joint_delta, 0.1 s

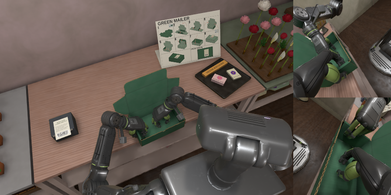R joints 43 17 -47 97 58 -88 -27, 432 -16 840, -2 -16 -99, 13 98 -16, 24, tips 15 28 124, 24 66 125, 6 67 125, -10 40 66, -22 39 59. L joints 31 32 -26 108 75 -95 -43, 400 129 874, -2 1 -100, -2 100 1, 22, tips 14 -31 123, 24 -68 125, 6 -68 124, -10 -40 63, -22 -39 57. Torso joints 408. Base. Camera -68 207 1806, 58 -17 -80, -35 -93 -6

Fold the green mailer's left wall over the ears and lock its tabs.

R494500489488487503496509t500500500i502518502m500500500r500500500l500500500 L508502504501507492506483t501496500i499507499m500503500r500500499l501500499 B500500500
